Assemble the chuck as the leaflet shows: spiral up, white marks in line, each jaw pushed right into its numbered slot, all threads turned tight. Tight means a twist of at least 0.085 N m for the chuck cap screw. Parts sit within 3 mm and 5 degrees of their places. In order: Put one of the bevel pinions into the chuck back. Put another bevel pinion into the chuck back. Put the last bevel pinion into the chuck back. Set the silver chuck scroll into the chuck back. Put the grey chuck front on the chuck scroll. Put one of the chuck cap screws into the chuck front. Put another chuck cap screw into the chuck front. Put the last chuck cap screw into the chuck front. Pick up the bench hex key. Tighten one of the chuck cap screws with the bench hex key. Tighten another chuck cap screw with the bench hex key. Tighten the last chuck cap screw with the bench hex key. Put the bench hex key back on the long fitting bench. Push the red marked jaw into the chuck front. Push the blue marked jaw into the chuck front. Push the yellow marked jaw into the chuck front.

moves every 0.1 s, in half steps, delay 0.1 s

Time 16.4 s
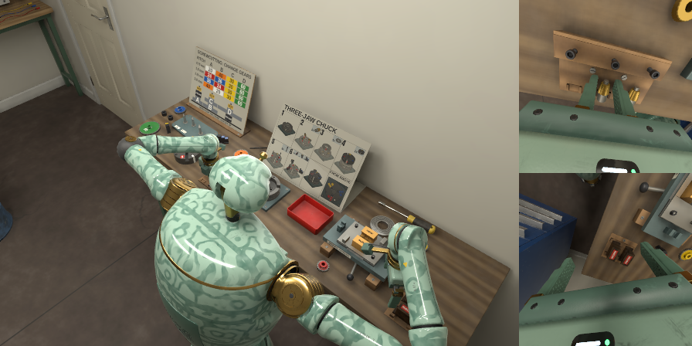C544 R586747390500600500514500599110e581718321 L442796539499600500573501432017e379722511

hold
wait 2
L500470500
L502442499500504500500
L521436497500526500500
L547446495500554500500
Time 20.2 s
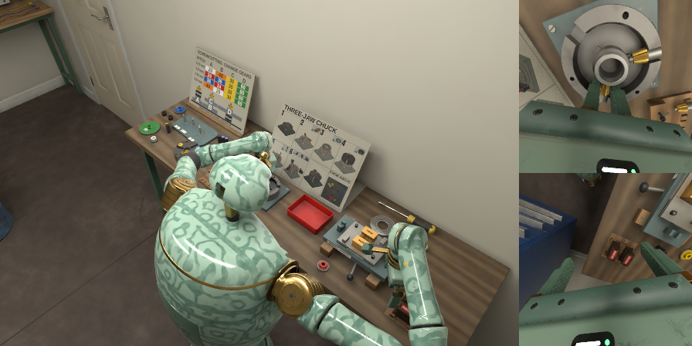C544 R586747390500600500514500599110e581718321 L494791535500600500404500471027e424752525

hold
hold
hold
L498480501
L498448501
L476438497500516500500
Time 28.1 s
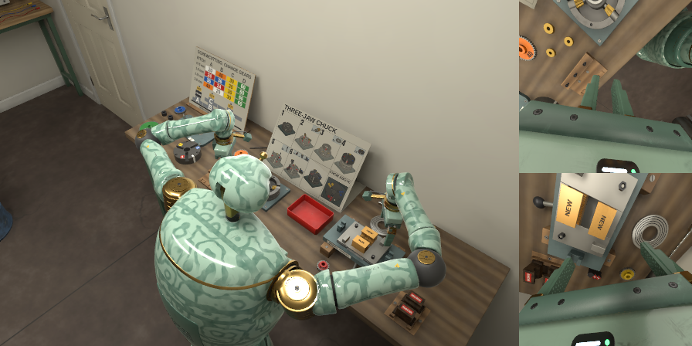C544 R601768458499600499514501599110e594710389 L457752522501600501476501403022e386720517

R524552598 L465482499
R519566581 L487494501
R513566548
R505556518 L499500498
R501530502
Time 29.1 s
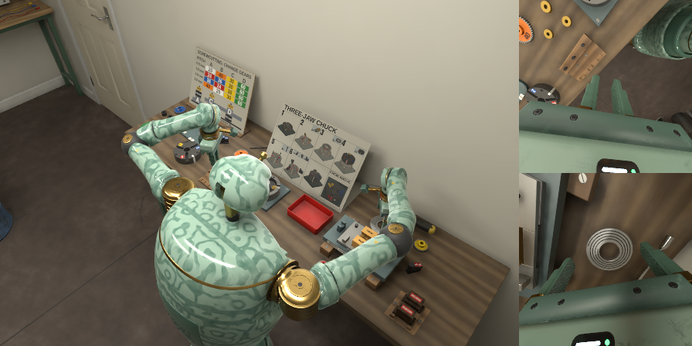C544 R607787478500600500514500599110e588721409 L450748521500600500476500403022e383719514

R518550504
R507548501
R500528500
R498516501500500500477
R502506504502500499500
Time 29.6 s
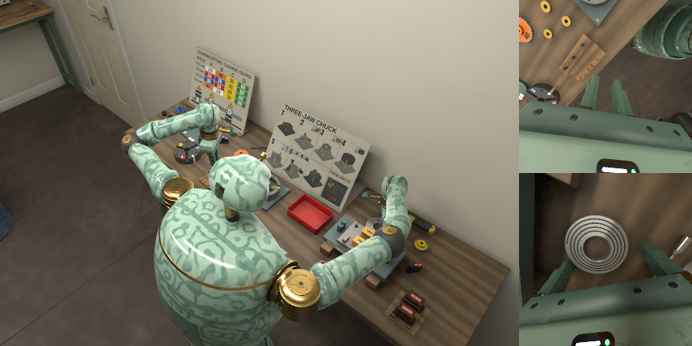C544 R609798478500600499515501599110e585728412 L450748521500600500476500403022e383719514

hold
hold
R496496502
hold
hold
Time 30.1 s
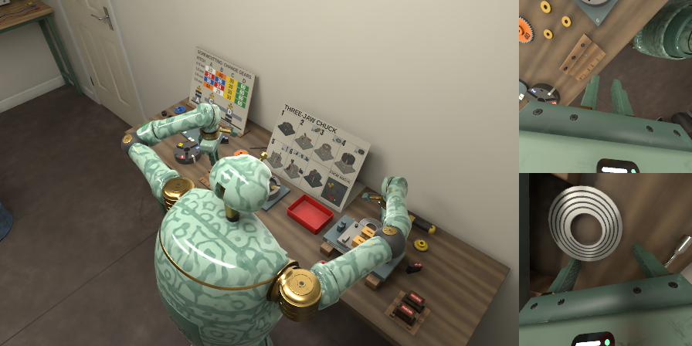C544 R610798478501600500514500599088e585728412 L450748521500600500476500403022e383719514

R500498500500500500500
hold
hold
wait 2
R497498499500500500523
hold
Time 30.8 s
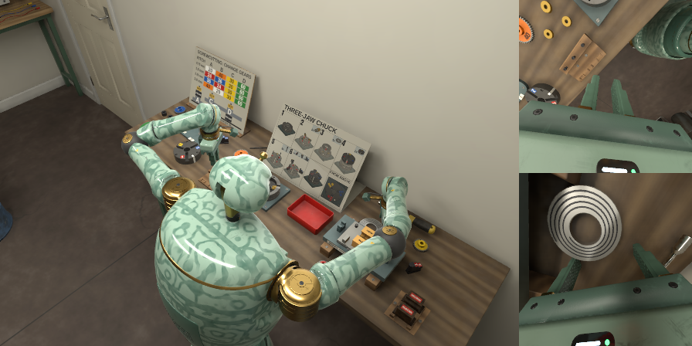C544 R610798479501600499513500599101e585728412 L450748521500600500476500403022e383719514

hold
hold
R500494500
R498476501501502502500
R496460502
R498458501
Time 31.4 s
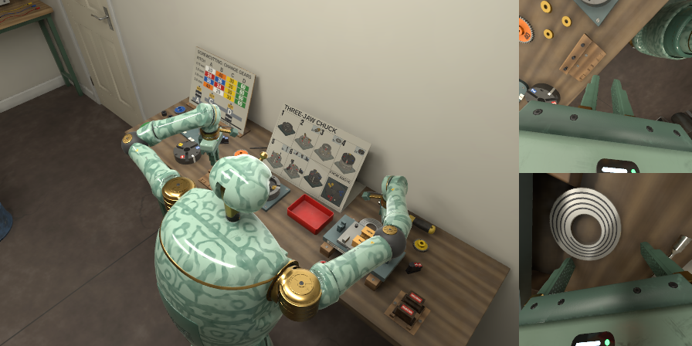C544 R610795479500600500514500599110e586725411 L450748521500600500476500403022e383719514

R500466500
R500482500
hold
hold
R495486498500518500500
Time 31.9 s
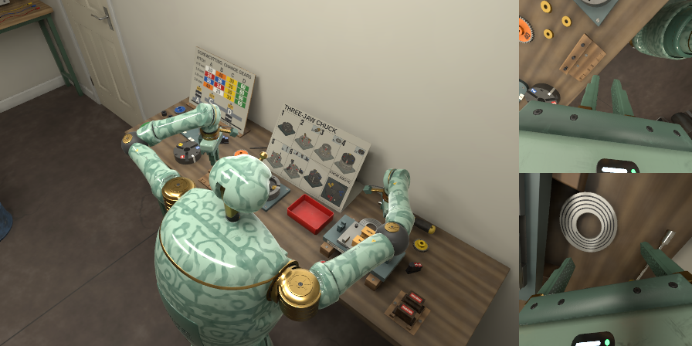C544 R610789479500600500514500599110e586723411 L450748521500600500476500403022e383719514

R489476497500540500500
R485480494500570500500
R484490495500596500500
R482496496500608500500
R479498495500610500500
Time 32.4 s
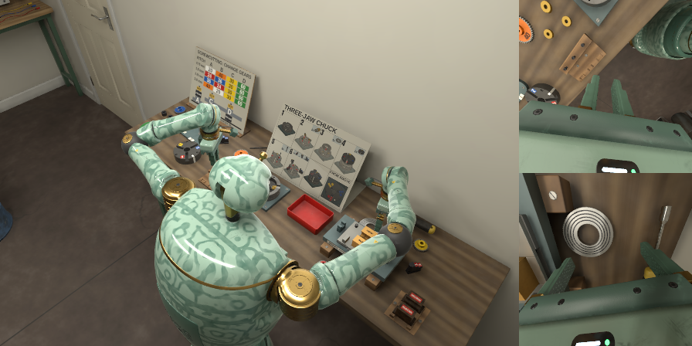C544 R607785478500600500560500580110e587721409 L450748521500600500476500403022e383719514

R479498495500610500500
R478498494500610500500
R478498494500608500500
R479500495500608500500
R480502497501610502500
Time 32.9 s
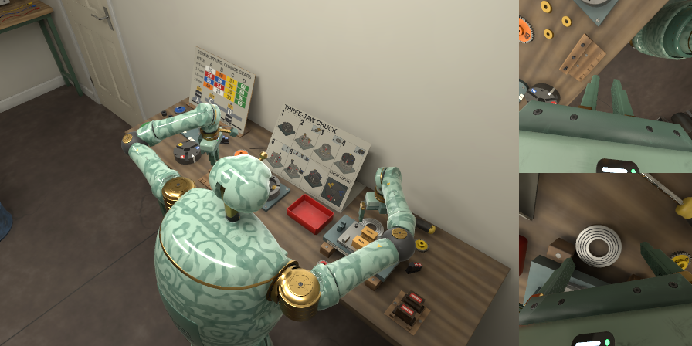C544 R601785477500600500599500488110e589722406 L450748521500600500476500403022e383719514

R484504495500604500500e502522492
R486514496500574500500
R489522497500542500500
R493516499500520500500
R497504499
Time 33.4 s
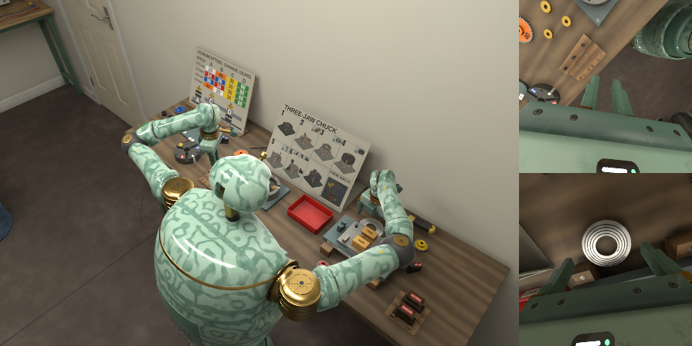C544 R597788477500600500562500422110e590728404 L450748521500600500476500403022e383719514

hold
hold
hold
hold
R504518498500498500500
R508534498
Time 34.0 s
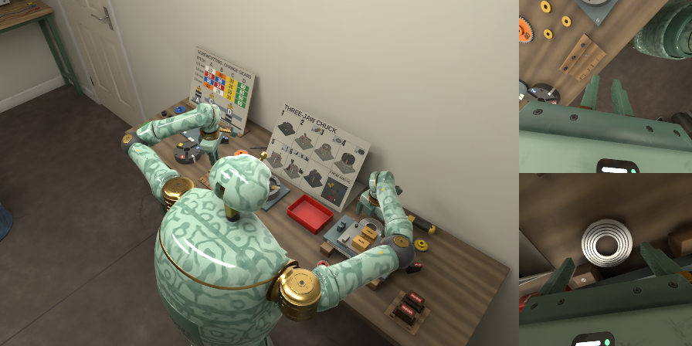C544 R597789477500600500560500420110e590728404 L450748521500600500476500403022e383719514

R506540499
R500534500
R500520500
R500508500
hold
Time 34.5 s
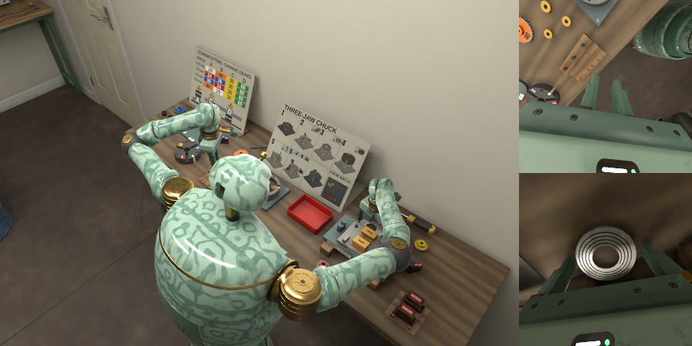C544 R598798476500600500561500420110e589733405 L450748521500600500476500403022e383719514

hold
R499498498500500500477
hold
hold
hold
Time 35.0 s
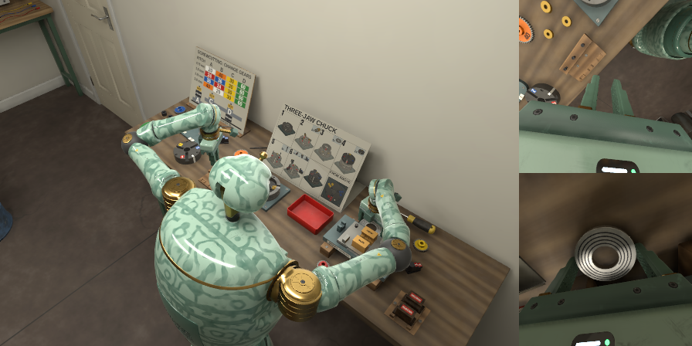C544 R598798476500600499560499420093e589733405 L450748521500600500476500403022e383719514

hold
R498498501501500502493
R500498500501500502504
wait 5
R500466500
R500432500
R497398499
R486380499
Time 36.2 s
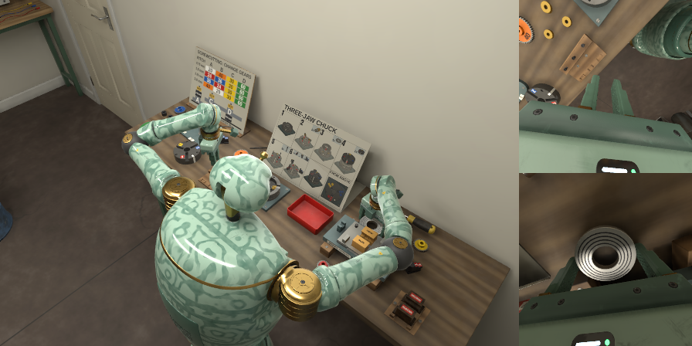C544 R598789476499600500560500420093e590726404 L450748521500600500476500403022e383719514

R452394496
R416426492499500498500
R391462489
R377484488
R374494487
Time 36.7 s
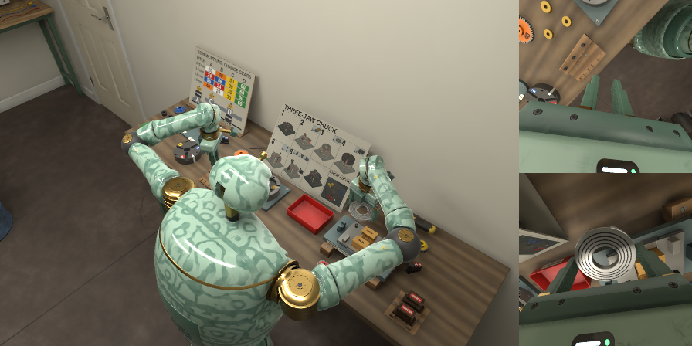C544 R582770475501600500560500420093e590717403 L450748521500600500476500403022e383719514

R379496487
R401496490
R430496493
R461496496499502503500
hold
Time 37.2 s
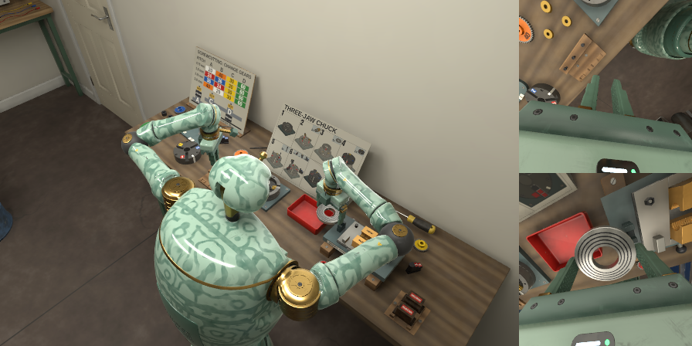C544 R554770473501600500560499420093e588719408 L450748521500600500476500403022e383719514

R497496499
hold
hold
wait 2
R498494496
hold
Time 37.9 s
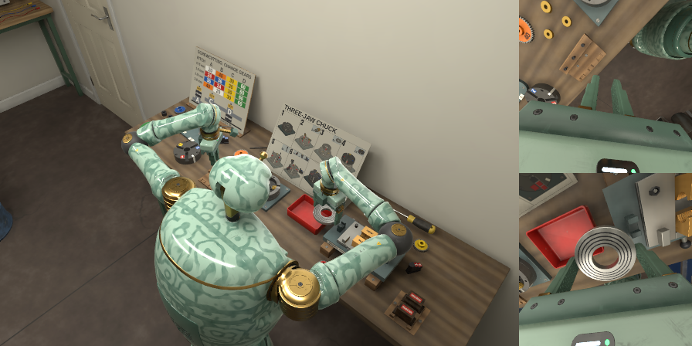C544 R553770473500600500560500420093e587719409 L450748521500600500476500403022e383719514

hold
hold
B500502500
B500508500
B500518500
B500527500
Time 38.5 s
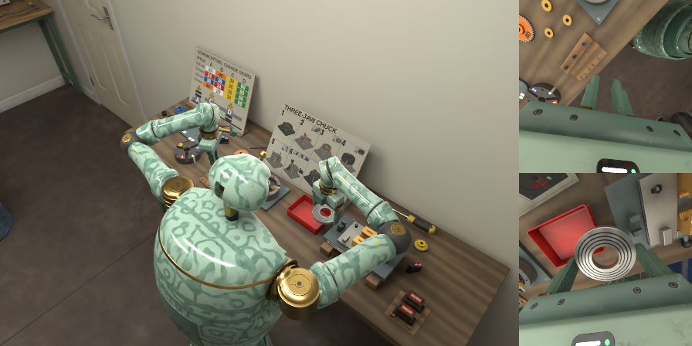C544 R551770475499600500560500420093e585719411 L448748523500600500476500403022e380719517

B500535499
B499541499
B499546499
B500550500
B500552500
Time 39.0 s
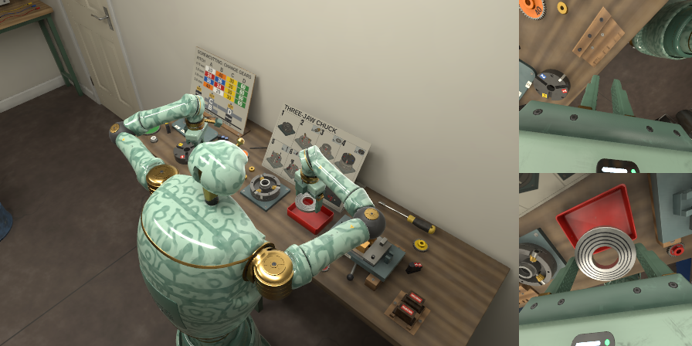C544 R533769491500600500560500420093e568719427 L431748540500600500476500403022e364719533

B500552500
B499550499
B499547499
B500542500
B500536500
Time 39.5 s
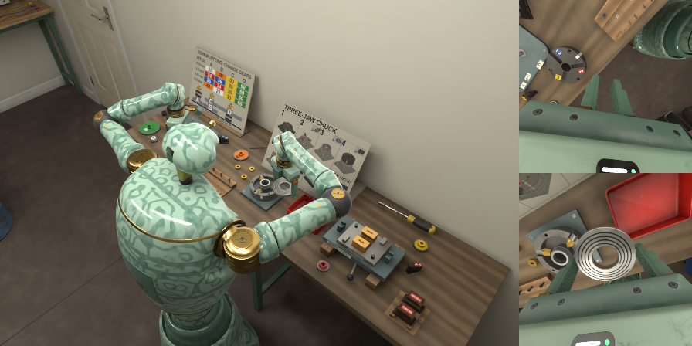C544 R514769509500600500559500420093e549719445 L412748558500600500476500403022e345719552

B500528500
B500519500
B500510500
hold
hold
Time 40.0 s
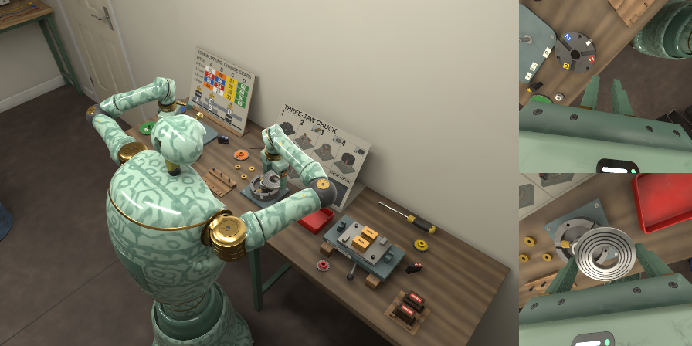C544 R507770516500600499559500420093e542719452 L405749565500600500476500403022e338719558

hold
hold
hold
R484502513
R467510527
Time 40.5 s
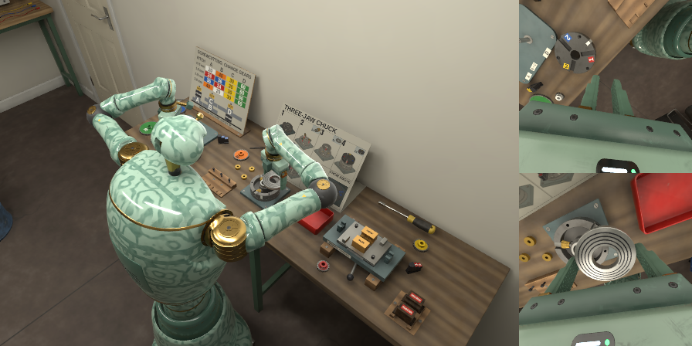C544 R507770517500600500559500420093e541719453 L406748564500600500476500403022e338719558

R451518540
R446522548500498500500
R459526534
R477526517
R491514505
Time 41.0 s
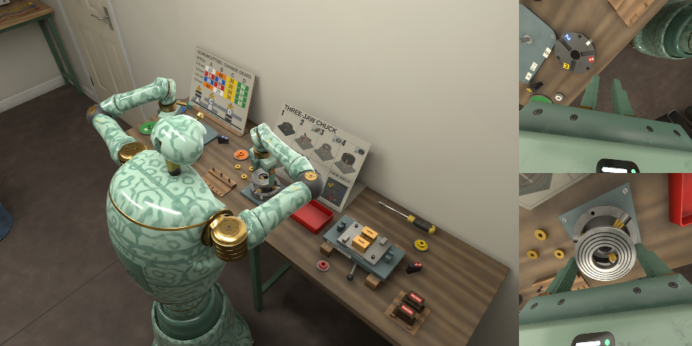C544 R496778526500600499560499420093e533724464 L405748564500600500476500403022e338719558

hold
hold
hold
hold
R511508499
R518518499
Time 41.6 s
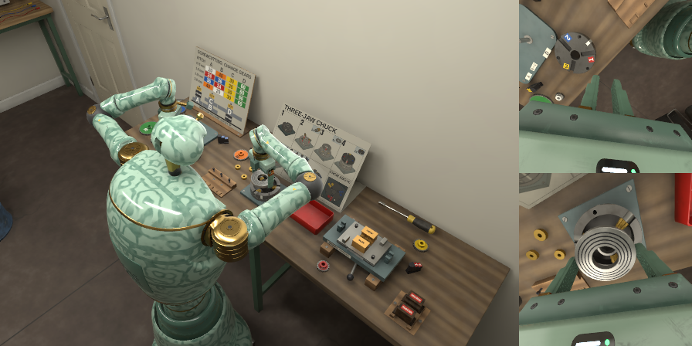C544 R496778527500600499560500420093e533724464 L406748564500600500476500403022e338719558

R512522498
R504522498
R499518498502500499500
R499512498
hold
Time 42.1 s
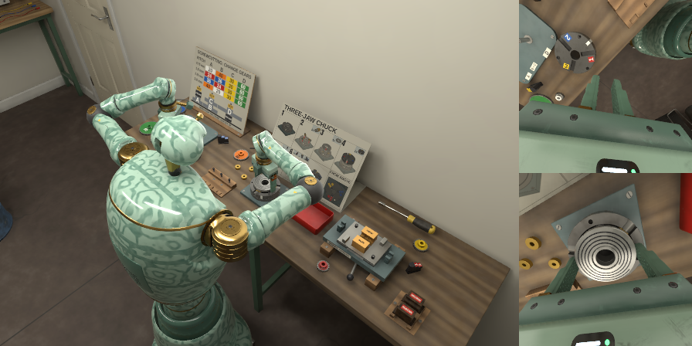C544 R498785526500600500560500420094e534728463 L405748564500600500476500403022e338719558

hold
R499496498
hold
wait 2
R500496500500500500511 L501524518500498500478
R499494498 L502552540500494500500
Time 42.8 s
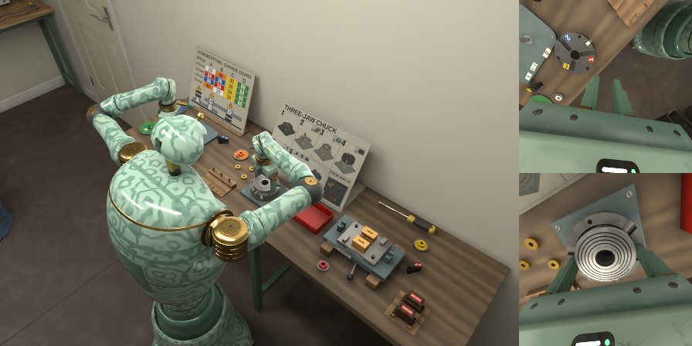C544 R498785526500600500560500420105e534728463 L406751566500600500476500403020e338719558

R502472495 L503576560500492500500
R509446484 L506590572501490497500
R525444445 L506596577501490497500
R539456405 L506594572502492499500
R550462388 L506578552502494499500
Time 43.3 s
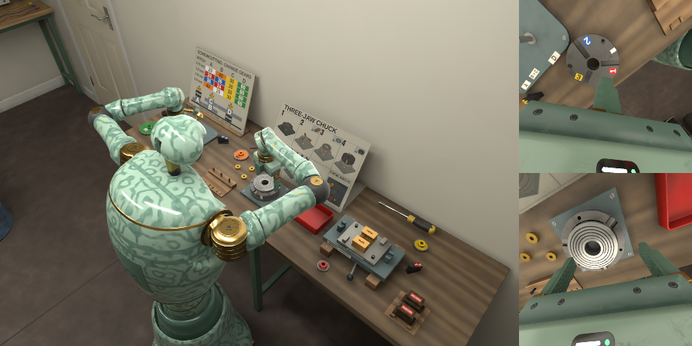C544 R502775518500600500560500420104e538723458 L406772583500600499484499401000e339722558

R551464385 L503558530502496499500
R548464384 L499530514
R548464384 L497508504
R551464385
R551464385
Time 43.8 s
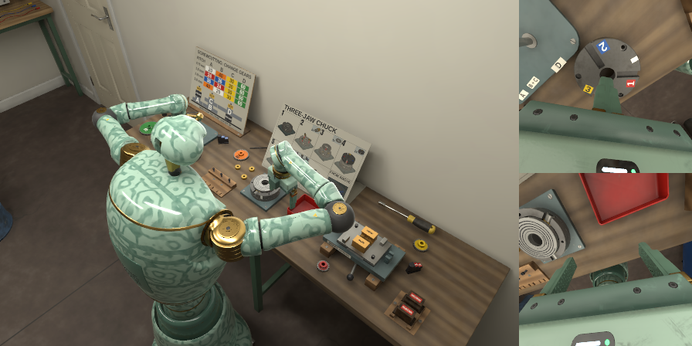C544 R516765487500600501560501420104e551717427 L407783589500600499486499401000e341725560

R551464385
R550466388
R550466388496500500500
R550464388
R550464388
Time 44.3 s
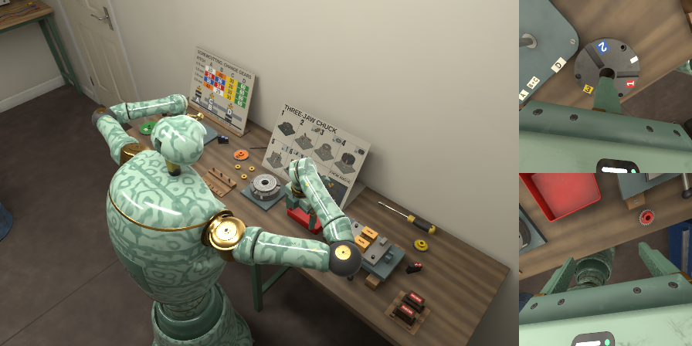C544 R530755457500600500560500420104e549714390 L407783589501600500486500401000e341724560

R548466392
R540472412
R529480436 L500500500
R516490466
hold
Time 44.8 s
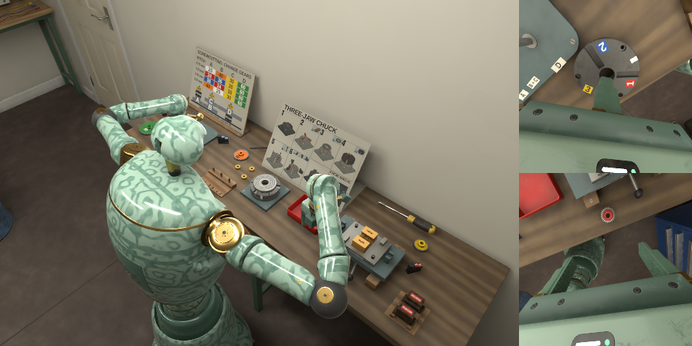C544 R540748433499600500560501420104e536718364 L407783589500600500486500401000e341725560

hold
hold
L500512496
L501526493503498501500
L502532495
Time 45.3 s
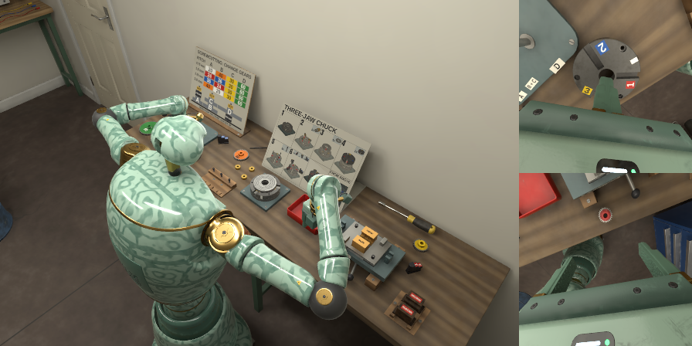C544 R540748433499600500560500420104e536718365 L407786588500600500487500401000e341725560

L501528497500500500500
L499522498
L500520500
L502524499
L502526499
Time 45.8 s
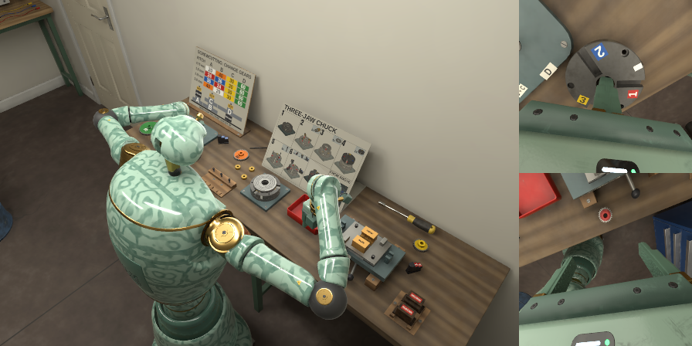C544 R540748433499600500560500420104e536718365 L407792588500600500487500401000e341726560

L499522498
L499514498500500500520
L500506500
L502504499
hold
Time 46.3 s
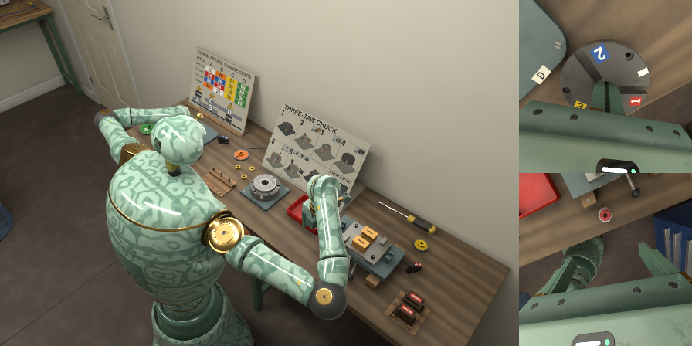C544 R540748433499600500560500420104e536718365 L407796588499600500487500401003e342727561

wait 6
L503472501
L507438496
L525408484502508499500
L549402464502514499500
L575430445501520497500e546498530
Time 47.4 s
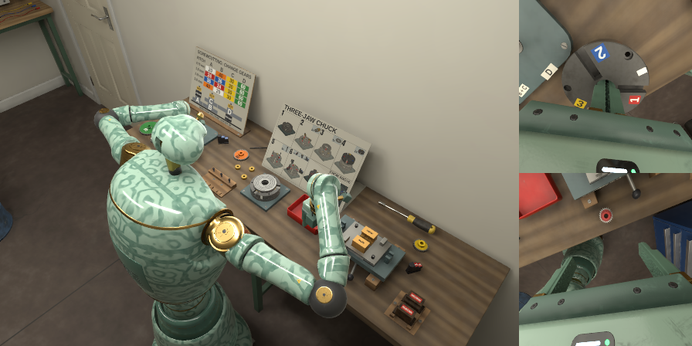C544 R540748434499600499560500420104e536718365 L409787587499600500485500401003e342726561

L591460436501524497500
L594474435500526500500
L593476433500526500500
L594476430499526498500
L594476430501526497500
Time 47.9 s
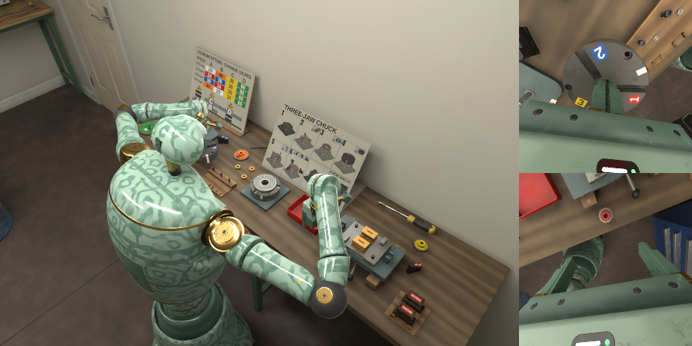C544 R540748433499600499560500420104e536718365 L432779571499600500464500407003e361729570

L592478431501526497500
L590478432499526498500
L592478431499526498500
L593476433500526500500
L591476434500524500500
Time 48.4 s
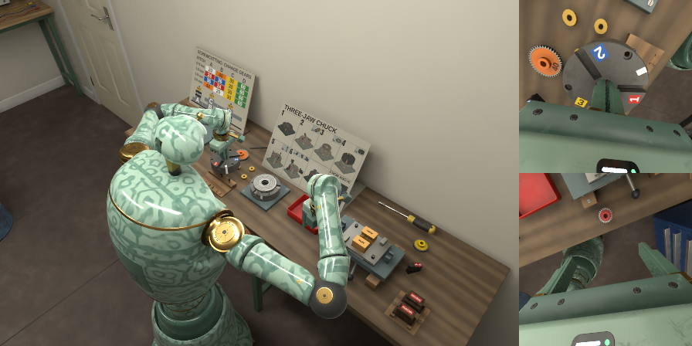C544 R540748433499600499560500420104e536718365 L460777550500600500440500420003e397730574

L591476434501524497500
L592478431501526497500
L592476431499526498500e606496460
L593476433499526498500e603496450
L588480436501524497500e594494446
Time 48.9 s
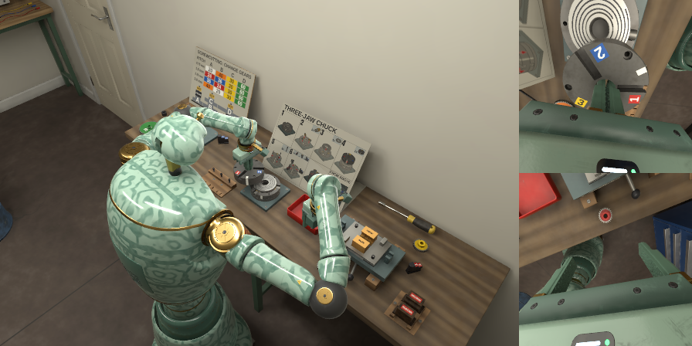C544 R540748433499600499560500420104e536718365 L484775534500600500424500435003e421730567

L568490449501518497500e568502453
L542500468499512498500
L518498488
L504490498
hold
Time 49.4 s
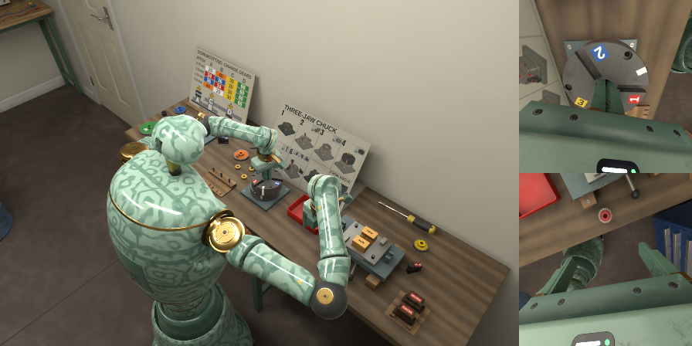C544 R540748433499600499560500420104e536718365 L500777523500600500415500447003e437732556

hold
hold
L499486498
hold
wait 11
L493484508504500498500
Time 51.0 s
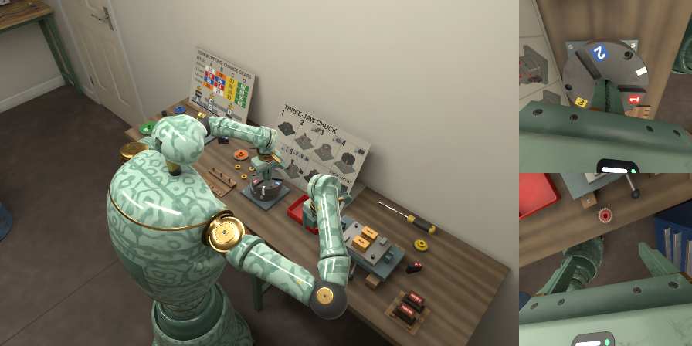C544 R540748433499600499560500420104e536718365 L500777523500600500415500447003e437732556

L488484516506498499500
L487486518
L489486517504498500500
L491488509
L496490502
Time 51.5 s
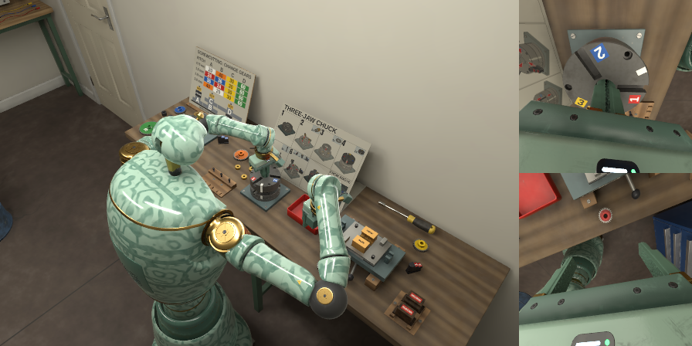C544 R540748433499600499560500420104e536718365 L497776527501600504416503445003e434731559

L498492496
L499492498
L499494498
L499494498
L498498496
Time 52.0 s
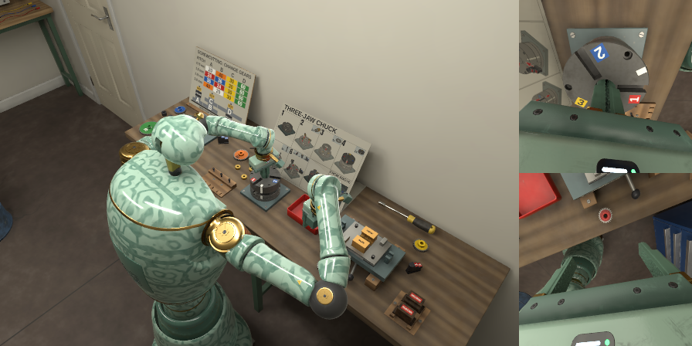C544 R540748433499600499560500420104e536718365 L498778527501600504416503445003e434733559

L496500497
L497498499
hold
L498484496
hold
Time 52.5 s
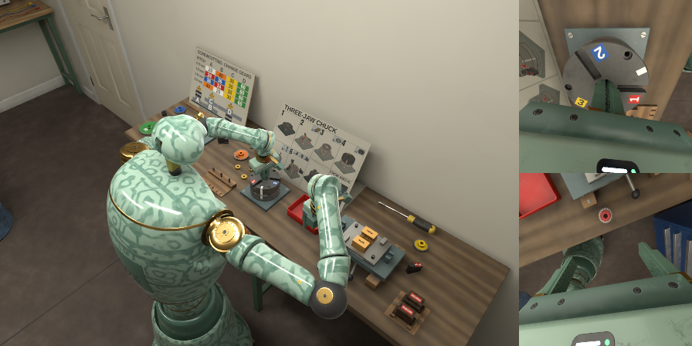C544 R540748433499600499560500420104e536718365 L497781527501600504416503445003e434734558

hold
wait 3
L496486497502500499500
L496488497
L498488496502500499500
L498488496
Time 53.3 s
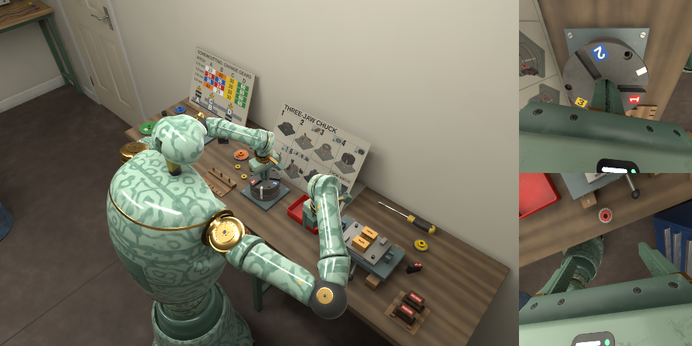C544 R540748433499600499560500420104e536718365 L497781527501600505416503445003e434734558

L498488496
L499490498
hold
hold
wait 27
L496488497499500498495
